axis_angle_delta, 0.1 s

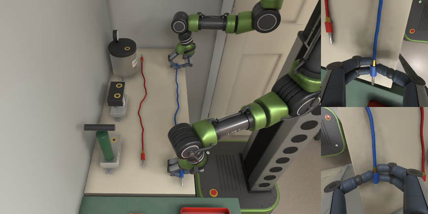R 382 -247 878, 32 10 -94, 95 -5 32, 6, tips 0 -11 125, 12 12 130, -12 14 130. L 390 313 878, 28 -10 -95, -96 -1 -28, 6, tips 0 11 125, 12 -12 130, -12 -14 131. Base. Camera 455 701 1662, 1 -66 -75, -100 -1 0

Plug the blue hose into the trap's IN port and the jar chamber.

right position: 0.8 0.0 1.7; rotation: 0.68 -0.72 -0.10 12.5; gripper: 0.0; thumb: 0.0 1.3 -0.8; index: 0.0 -1.3 -0.8; middle: 0.0 -1.3 -0.7
left position: 0.9 -0.4 1.7; rotation: -0.74 -0.66 0.11 12.1; gripper: 0.0; thumb: 0.0 -1.3 -0.8; index: 0.0 1.3 -0.8; middle: 0.0 1.4 -0.8
base: 0.0 0.0 0.0
